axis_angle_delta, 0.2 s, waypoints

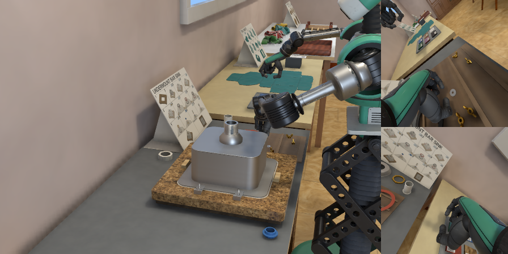R 416 -430 983, 1 1 -100, 100 -10 0, 13, tips 17 27 107, 17 67 108, 6 43 74, -10 40 66, -21 39 59. L 373 -102 806, 0 0 -100, -3 100 0, 13, tips 17 -27 106, 17 -67 108, 7 -43 74, -10 -40 66, -21 -39 59. Base. Camera 144 1618 1513, 29 -89 -36, -95 -31 0

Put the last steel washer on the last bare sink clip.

right position: 0.0 0.0 0.0; gripper: 1.4; thumb: 0.0 0.0 0.0; index: 0.0 0.0 0.0; middle: 0.0 0.0 0.0; ring: 0.0 0.0 0.0; little: 0.0 0.0 0.0
left position: -0.1 -0.8 -0.8; rotation: -0.38 -0.19 -0.90 1.2; gripper: 1.3; thumb: 0.0 0.0 0.0; index: 0.0 0.0 0.0; middle: 0.0 0.0 0.0; ring: 0.0 0.0 0.0; little: 0.0 0.0 0.0
base: 0.0 0.0 0.0
